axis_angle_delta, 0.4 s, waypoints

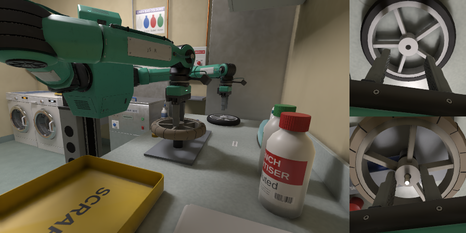R 552 -217 103, 0 1 -100, -7 -100 -1, 37. L 688 241 89, 1 -1 -100, -17 -99 0, 54. Base. Camera 710 -753 248, -30 93 -22, 95 31 2

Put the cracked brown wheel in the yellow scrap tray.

right position: -0.2 -0.7 6.6; rotation: -0.26 -0.96 -0.06 0.2; gripper: 0.0
left position: 0.0 0.0 0.0; rotation: 0.94 -0.33 0.01 0.1; gripper: 5.4
base: 0.0 0.0 0.0
